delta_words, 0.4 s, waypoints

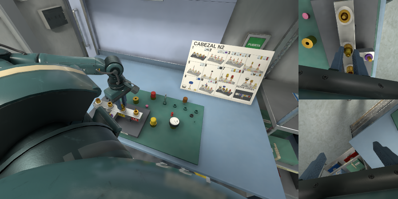R 386 233 -14, 0 100 0, -68 0 73, 110. L -129 450 400, -1 100 0, -63 -1 -77, 21. Base. Head 47 46. Camera 563, 0 72 70, 100 0 0

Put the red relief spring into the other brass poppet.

L right 8 up 24 away 1 tipaway 0 B500500500
